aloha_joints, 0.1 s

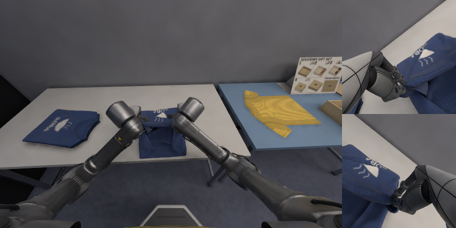R joints 31 14 -41 119 2 -101 48, 588 -55 131, 7 0 -100, 99 7 7, 0, tips 17 44 134, 26 55 136, 3 48 134, -11 50 131. L joints 23 26 -33 132 5 -106 50, 553 175 143, 7 1 -100, -99 -7 -7, 0, tips 17 -40 134, 25 -55 136, 4 -52 136, -11 -51 131. Torso joints 746. Base. Head 0 46. Camera 136 1 646, 69 0 -72, 0 -100 0
[0.407, 0.448, -0.583, 2.298, 0.090, -1.847, 0.876, 0.00, 0.017, -0.040, 0.134, 0.025, -0.055, 0.136, 0.004, -0.052, 0.136, -0.011, -0.051, 0.131, 0.539, 0.251, -0.711, 2.073, 0.032, -1.770, 0.839, 0.00, 0.017, 0.044, 0.134, 0.026, 0.055, 0.136, 0.003, 0.048, 0.134, -0.011, 0.050, 0.131, 0.746, 0.000, 0.000, 0.000, 0.002, 0.804]

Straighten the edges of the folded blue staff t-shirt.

[0.323, 0.461, -0.642, 2.330, 0.020, -1.800, 0.903, 0.00, 0.022, -0.079, 0.114, 0.020, -0.032, 0.124, 0.005, -0.040, 0.129, -0.011, -0.052, 0.131, 0.462, 0.262, -0.759, 2.112, -0.028, -1.741, 0.856, 0.00, 0.022, 0.080, 0.114, 0.018, 0.030, 0.124, 0.005, 0.042, 0.129, -0.011, 0.051, 0.131, 0.747, 0.000, 0.000, 0.000, 0.003, 0.804]
